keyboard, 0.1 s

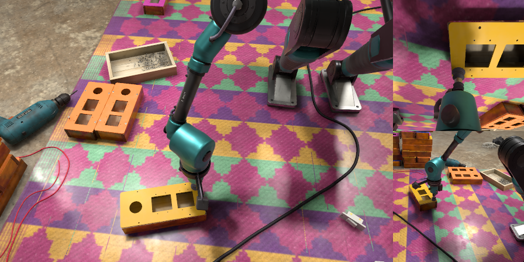R -6 680 336, 0 100 1, -92 1 -39, 40. Camera 723, 0 80 60, 100 1 0

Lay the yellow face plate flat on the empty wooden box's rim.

> d1 r7
